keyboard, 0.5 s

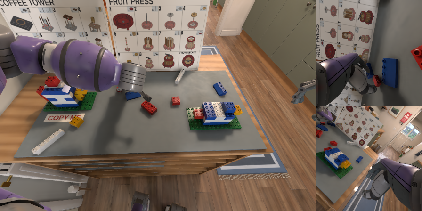R 406 274 185, 0 100 0, -23 0 97, 40, tips 15 19 124, 23 74 125, 6 75 125, -10 40 66. L -159 386 386, -65 74 17, -25 0 -97, 27, tips 15 -17 125, 15 -76 125, 7 -43 74, -10 -40 66. Base. Head 15 55. Camera 434, 0 82 57, 100 0 0

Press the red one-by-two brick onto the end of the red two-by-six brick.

L> a13 f22 w3 x1 thumb 0 -2 0 index 0 1 -1
